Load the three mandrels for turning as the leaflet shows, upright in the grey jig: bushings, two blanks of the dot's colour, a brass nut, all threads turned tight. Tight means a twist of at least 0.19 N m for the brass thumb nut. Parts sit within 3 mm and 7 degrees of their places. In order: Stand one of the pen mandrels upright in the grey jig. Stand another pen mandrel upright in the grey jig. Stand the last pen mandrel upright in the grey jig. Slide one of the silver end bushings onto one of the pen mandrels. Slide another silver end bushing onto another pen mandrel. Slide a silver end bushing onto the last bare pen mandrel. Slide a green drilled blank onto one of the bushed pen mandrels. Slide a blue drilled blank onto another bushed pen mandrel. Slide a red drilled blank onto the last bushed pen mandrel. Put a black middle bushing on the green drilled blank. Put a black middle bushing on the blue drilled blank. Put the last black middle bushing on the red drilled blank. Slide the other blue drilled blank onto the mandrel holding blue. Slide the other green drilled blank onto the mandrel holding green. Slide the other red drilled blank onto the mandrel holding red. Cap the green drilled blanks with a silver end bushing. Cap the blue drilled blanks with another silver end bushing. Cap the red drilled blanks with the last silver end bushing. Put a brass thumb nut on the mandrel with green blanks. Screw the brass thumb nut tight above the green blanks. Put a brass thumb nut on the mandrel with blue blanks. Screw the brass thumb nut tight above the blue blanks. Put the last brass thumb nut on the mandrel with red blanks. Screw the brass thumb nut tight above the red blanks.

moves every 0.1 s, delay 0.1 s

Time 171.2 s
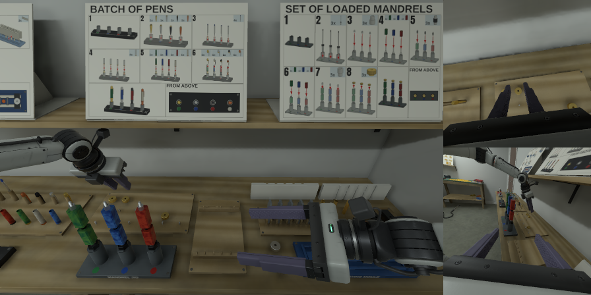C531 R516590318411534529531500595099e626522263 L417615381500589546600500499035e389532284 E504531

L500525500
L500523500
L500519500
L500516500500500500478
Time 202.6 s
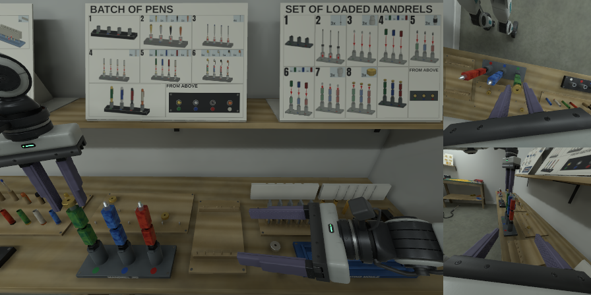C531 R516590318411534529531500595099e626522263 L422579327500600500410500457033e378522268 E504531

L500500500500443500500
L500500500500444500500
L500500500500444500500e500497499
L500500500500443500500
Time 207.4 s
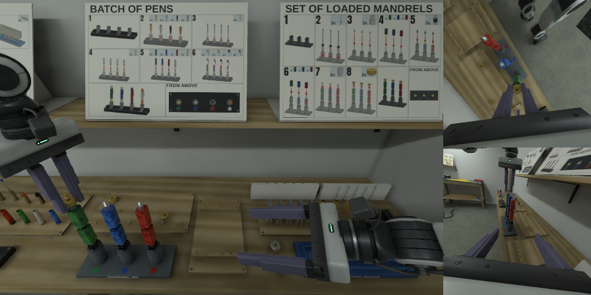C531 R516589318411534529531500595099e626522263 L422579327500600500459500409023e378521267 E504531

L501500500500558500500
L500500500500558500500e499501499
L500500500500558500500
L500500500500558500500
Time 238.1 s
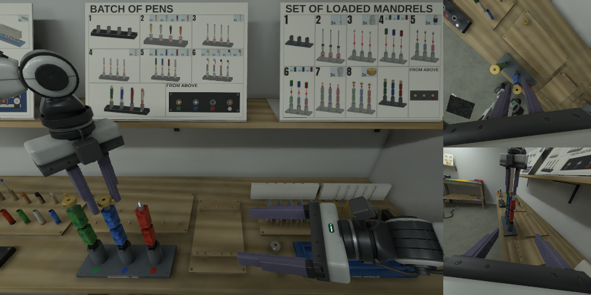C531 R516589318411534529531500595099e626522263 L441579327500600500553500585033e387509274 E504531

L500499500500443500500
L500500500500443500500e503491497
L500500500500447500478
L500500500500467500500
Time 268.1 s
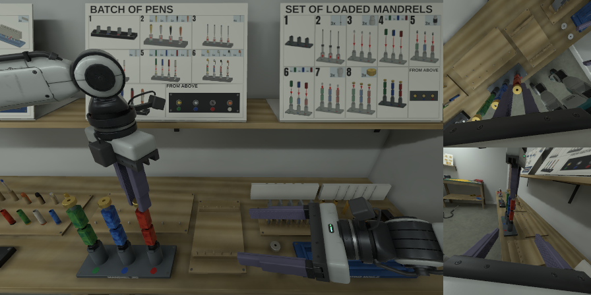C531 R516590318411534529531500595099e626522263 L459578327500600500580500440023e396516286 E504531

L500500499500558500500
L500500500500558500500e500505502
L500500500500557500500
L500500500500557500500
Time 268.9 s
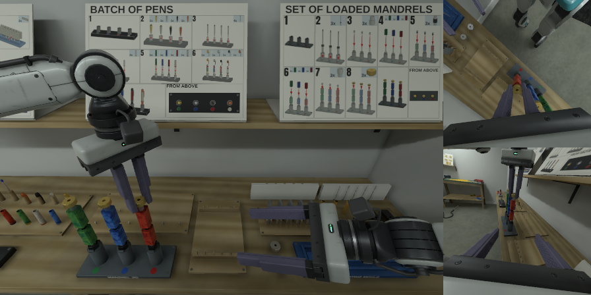C531 R516590318411534529531500595099e626522263 L459578327500600500428500431023e396521288 E504531

L500500500500557500500e500503501
L500500500501557500500
L500500500501557500500
L500500500500557500500e500504501
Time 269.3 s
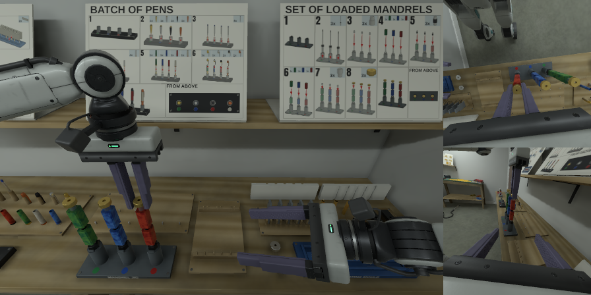C531 R516590318411534529531500595099e626523263 L459579327500600500400500510023e396523289 E504531

L500500500500558500500
L500500500500554500500
L500500500500533500500
L500500500500512500500
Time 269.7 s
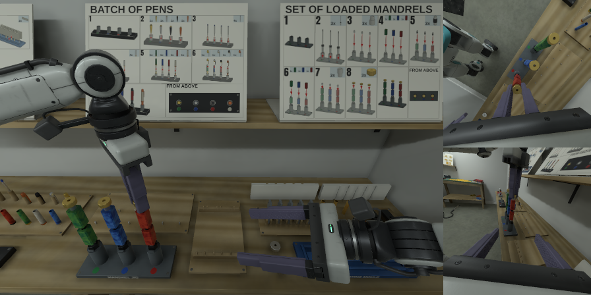C531 R516590318411534529531500595099e626522263 L459579327500600500437500578023e396525289 E504531

hold
hold
L500500500500499500510
hold
hold
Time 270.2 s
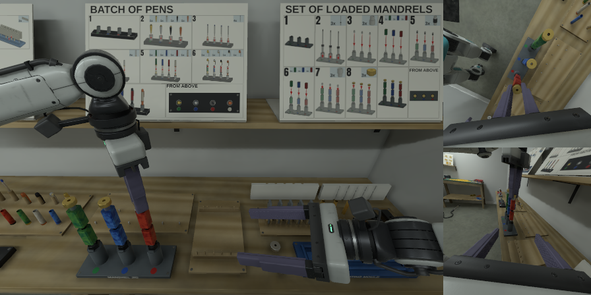C531 R516590318411534529531500595099e626522263 L459579327500600500441500581023e396526289 E504531

hold
L500500500500496500500
L500500500500476500500e499495498
L500500500500455500500
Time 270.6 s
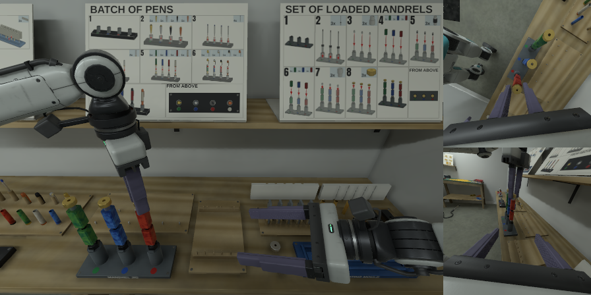C531 R516590318411534529531500595099e626522263 L459579327500600500439500579033e396526289 E504531

L500500500500445500500
L500500500500443500500e499495498
L500500500500443500500
L500499500500443500500
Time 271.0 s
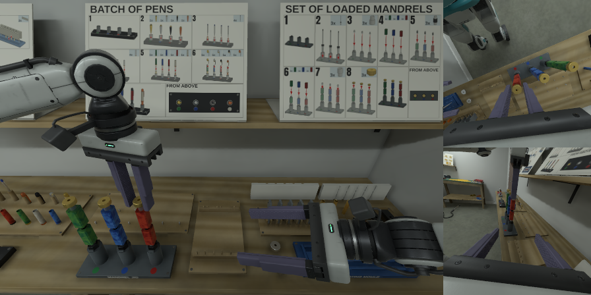C531 R516590318411534529531500595099e626522263 L459578327500600500403500526033e396523289 E504531

L500500500500443500500e500493498
L500500500500443500500
L500500500500443500500
L500500500500443500500e501494499
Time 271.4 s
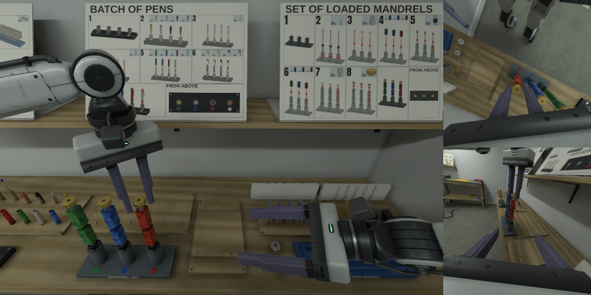C531 R516590318411534529531500595099e626522263 L459578327500600500424500435033e396521288 E504531

L500500500500443500500
L500500500500443500500
L500500500499443500500e501493498
L500500500499443500500
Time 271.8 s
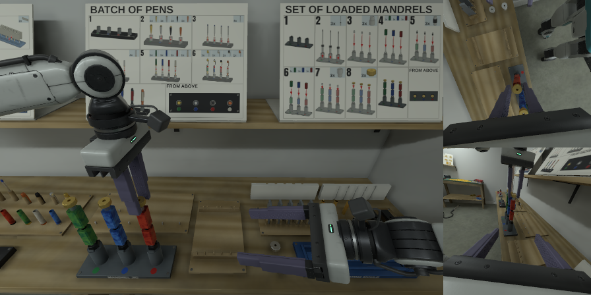C531 R516590318411534529531500595099e626523263 L459579327500600500500500400033e396519287 E504531

L500499500500443500500
L500500500500443500500e500492497
L500500500500443500500
L500500500500443500500
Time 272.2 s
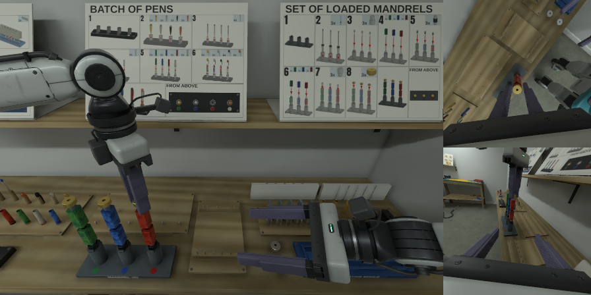C531 R516590318411534529531500595099e626522263 L459578327500600500569500427033e396516286 E504531

L500500500500442500500e501493498
L500500500500442500500
L500500500500443500500
L500500499500443500500e501492497
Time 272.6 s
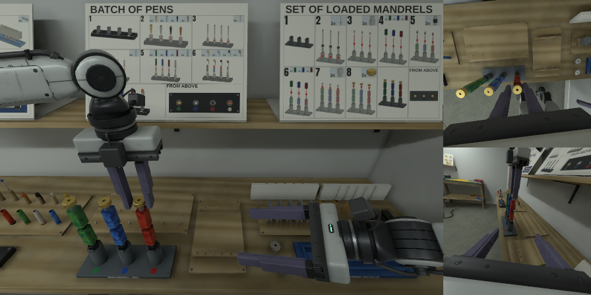C531 R516590318411534529531500595099e626522263 L459579327500600500600500506033e397513286 E504531

L500500500500443500500
L500500500500443500500e501491496
L500500500500443499500
L500499500500443500500
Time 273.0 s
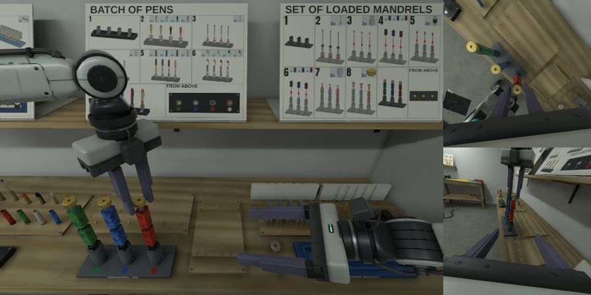C531 R516590318411534529531500595099e626523263 L459579327499600500561500580033e397510285 E504531

L500500500500443500500e503490497
L501500500500447500479
L500500500501467500500
hold
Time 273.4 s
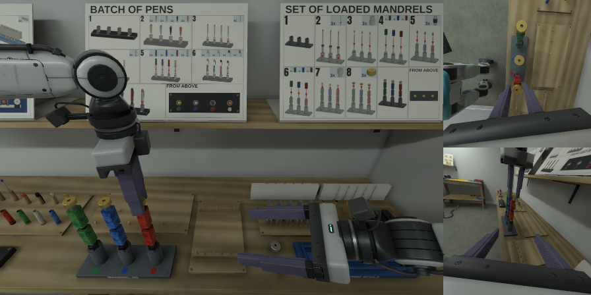C531 R516590318411534529531500595099e626522263 L459578327500600500471500596033e398506283 E504531

L500500500500499500500
hold
hold
L500499500500504500500
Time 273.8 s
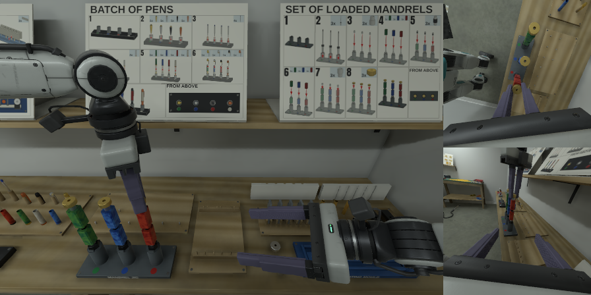C531 R516590318411534529531500595099e626522263 L459579327500600500461500592024e398506283 E504531

L500499500500524500500
L500500500500545500500e498506502
L500500500500555500500
L500499500500557500500
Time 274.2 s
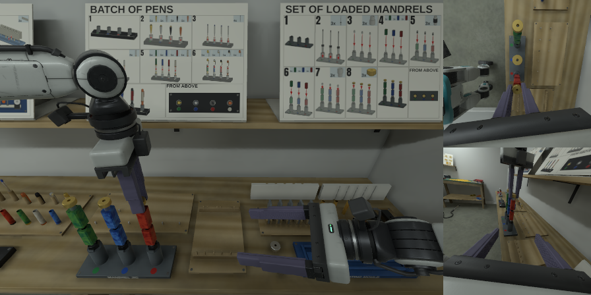C531 R516590318411534529531500595099e626522263 L460579327500600500495500600024e398507284 E504531

L500499500500557500500e498508502
L500499500500557500500
L500500500500557500500
L500500500500557500500e499507503
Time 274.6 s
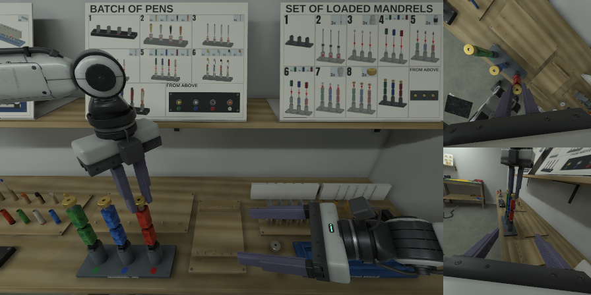C531 R516589318411534529531500595099e626522263 L459578327500600500573500569024e397511285 E504531

L500500500500557500500
L500499500500557500500e500505502
L500499500500557500500
L500499500500557500500
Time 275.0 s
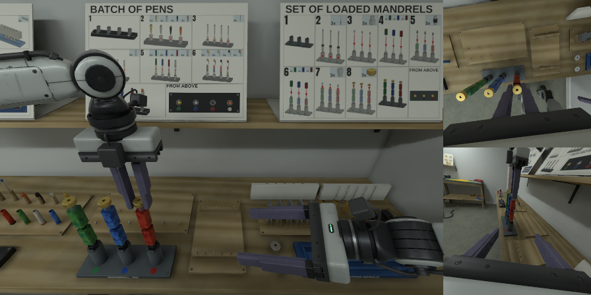C531 R516590318411534529531500595099e626522263 L459579327500600500599500489024e396514286 E504531

L500500500500558500500e500505502
L500500500500558500500
L500500499501557500500
L500500500501557500500e499504501
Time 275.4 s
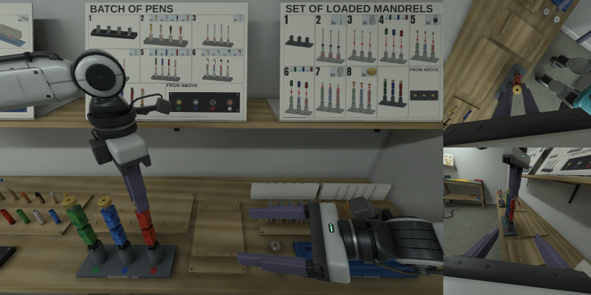C531 R516589318411534529531500595099e626522263 L459578327500600499556499417024e396517287 E504531

L500500500500557500500
L500499500500557500500
L500499500500557500500e499505501
L500500500500557500500
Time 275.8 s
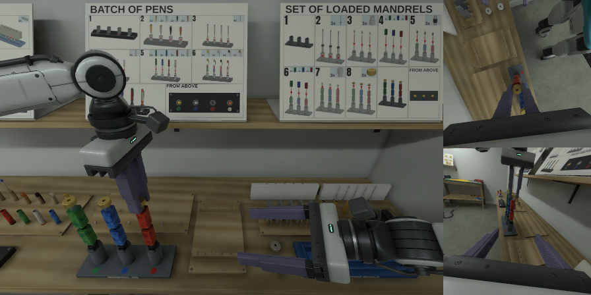C531 R516590318411534529531500595099e626522263 L459579327500600500474500404024e396520288 E504531

L500500500501557500500
L500500500500557500500e500504501
L500499500500557500500
L500499500500558500500
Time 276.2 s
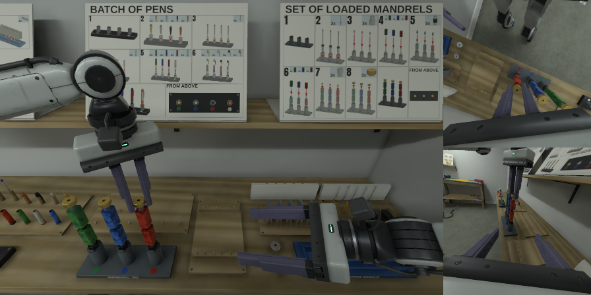C531 R516590318411534529531500595099e626522263 L459579327500600500410500457024e396522288 E504531

L500499500500558500500e500503501
L500500500500557500500
L500500500500557500500
L500500500500553500500
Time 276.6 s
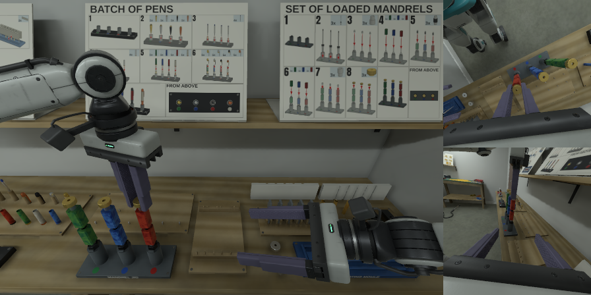C531 R516590318411534529531500595099e626522263 L459579327500600500409500541024e396524289 E504531

L500499500500533500500e500500500
L500499500500512500500
hold
hold
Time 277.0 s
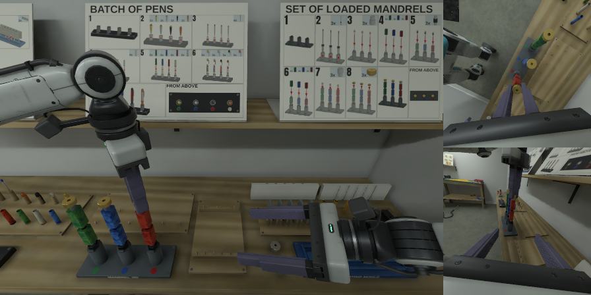C531 R516590318411534529531500595099e626522263 L459579327500600500441500581024e396525289 E504531

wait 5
L500498500500500500510
L500498500500500500509
hold
hold
L500501499500487500500
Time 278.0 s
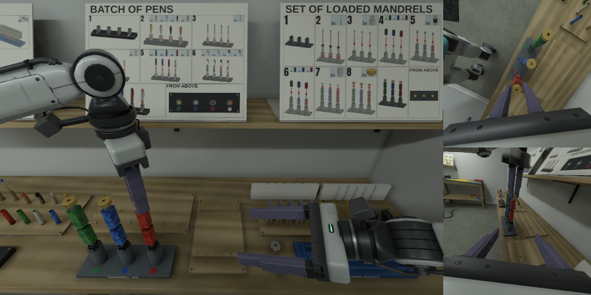C531 R516590318411534529531500595099e626522263 L459578327500600500441500581034e396525289 E504531

L500501500500464500500
L500500500500448500500e500496499
L500500500500444500500
L500500500500443500500e499495498
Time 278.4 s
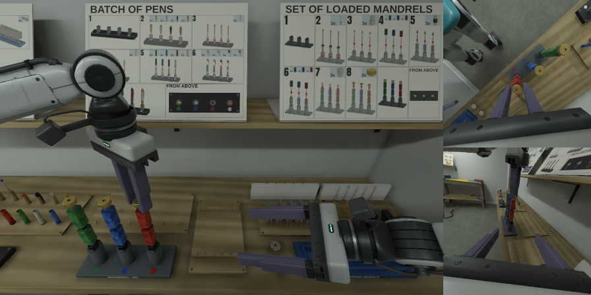C531 R516590318411534529531500595099e626522263 L459578327500600500411500546033e396524289 E504531

L500500500500443500500
L500500500500443500500e500494498
L500501500500443500500
L500500500500443500500
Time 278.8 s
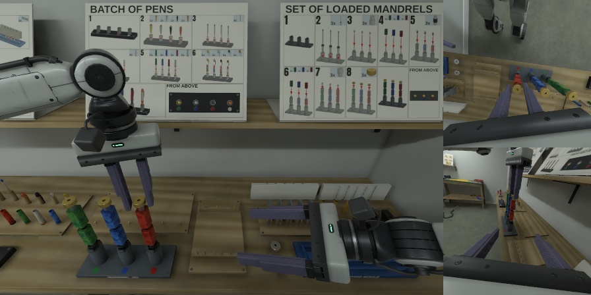C531 R516590318411534529531500595099e626522263 L459578327500600500407500463033e396522288 E504531

L500500500500443500500e500493498
L500500500500443500500
L500499500500443500500
L500500500500443500500e500493498
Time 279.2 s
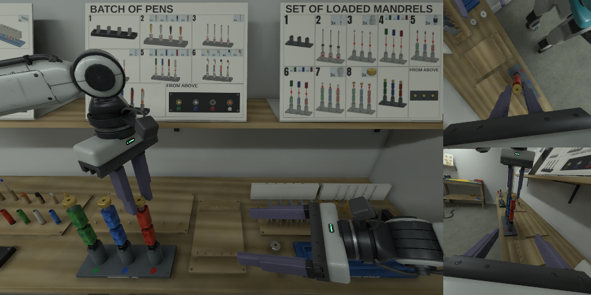C531 R516589318411534529531500595099e626522263 L459578327500600500458500409033e396520288 E504531

L500500500500442500500
L500500499500443500500
L500500499500443500500e501493498
L500500500500443500500
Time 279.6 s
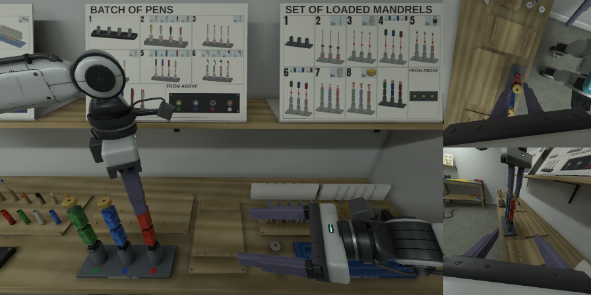C531 R516590318411534529531500595099e626523263 L459579327500600500552500414033e396518287 E504531

L500500500500443500500
L500500500500443499500e501493497
L500500500500443499500
L500500500500443500500
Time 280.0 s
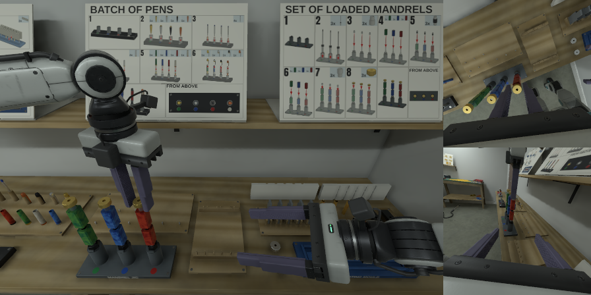C531 R516590318411534529531500595099e626522263 L459578327500600500599500484033e396514286 E504531

L500500500500443500500e502491498
L500500500500443500500
L500499500500443500500
L500500500500443499500e502492497
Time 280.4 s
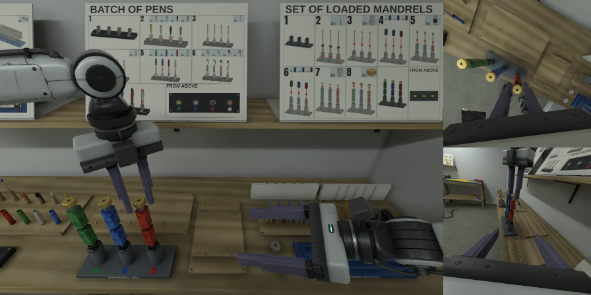C531 R516590318411534529531500595099e626522263 L459579327500600500583500556033e397511285 E504531

L500500500500443499500
L500500500500443500500
L500500500500443500500e504490497
L500500500500455500479
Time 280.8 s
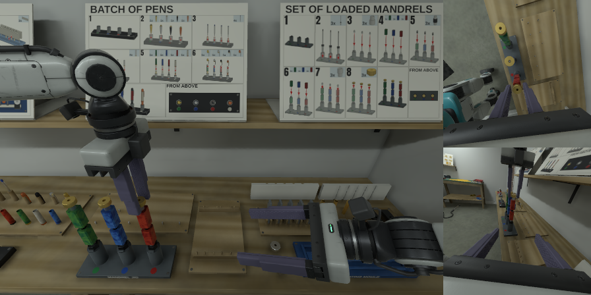C531 R516590318411534529531500595099e626522263 L459578327500600500501500600033e398508284 E504531

L500499500500478500500
hold
hold
hold
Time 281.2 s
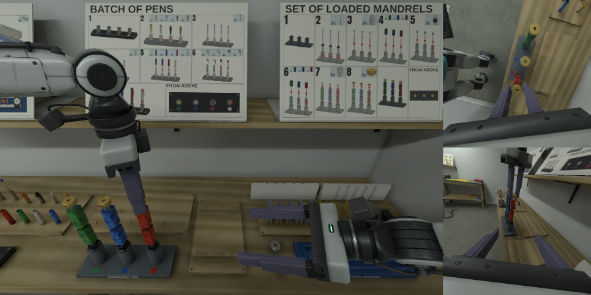C531 R516589318411534529531500595099e626522263 L459578327500600500461500592028e399505283 E504531

hold
L500500500500513500500
L500500500500536500500
L500500500500552500500e497507502
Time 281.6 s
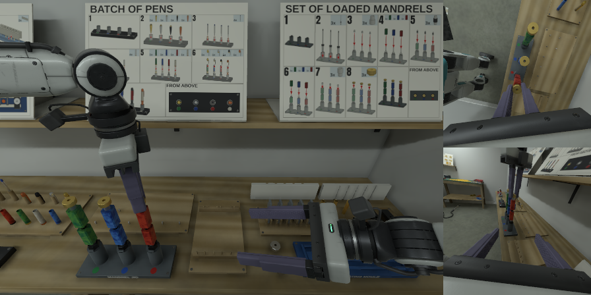C531 R516589318411534529531500595099e626522263 L459578327500600500463500593023e398506283 E504531

L500500500500557500500
L500500500500557500500
L500500500500557500500e498507502
L500500500500557500500
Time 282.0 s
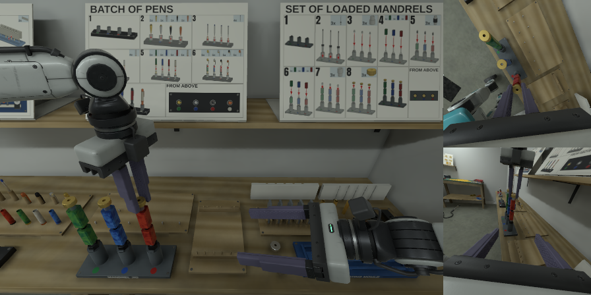C531 R516590318411534529531500595099e626522263 L459578327500600500538500593023e397510285 E504531

L500500500500557500500
L500500500500557500500e498507502
L500500500500557500500
L500500500500557500500
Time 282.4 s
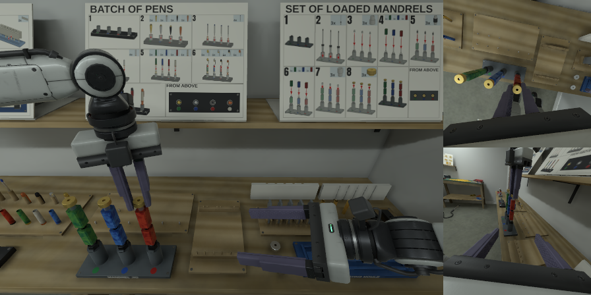C531 R516590318411534529531500595099e626522263 L459578327500600500598500521023e396513285 E504531

L500500500500557500500e500505502
L500500500500557500500
L500500500500557500500
L500500500500558500500e500506502
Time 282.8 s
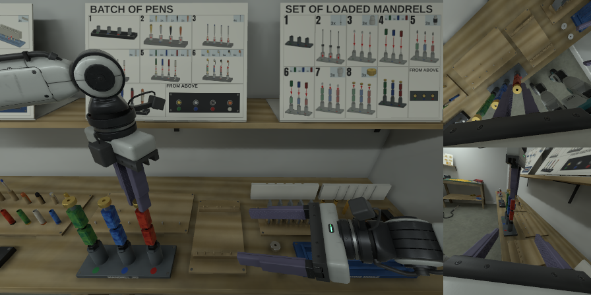C531 R516590318411534529531500595099e626522263 L459578327500600500580500440023e396516286 E504531

L500500500500558500500
L500500500500557500500
L500500500500557500500e501503502
L500500499500557500500
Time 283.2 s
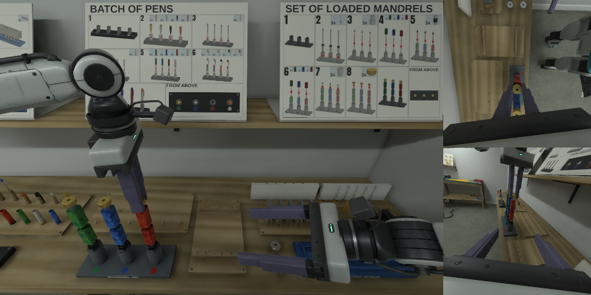C531 R516589318411534529531500595099e626522263 L459578327500600500506500400023e396519287 E504531

L500500499500557501500
L500500500500557501500
L500500500500557500500e501504502
L500500500500557500500
